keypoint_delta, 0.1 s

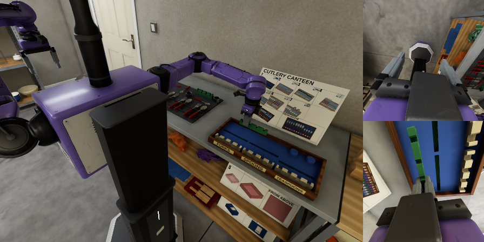R 346 534 707, 7 100 6, -66 9 -75, 11. L -619 304 788, 0 100 0, 67 0 74, 94. Base. Camera 1486, 2 60 80, 100 -3 0

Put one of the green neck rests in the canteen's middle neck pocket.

R524504439498501491512500508 L500500500 B500500500
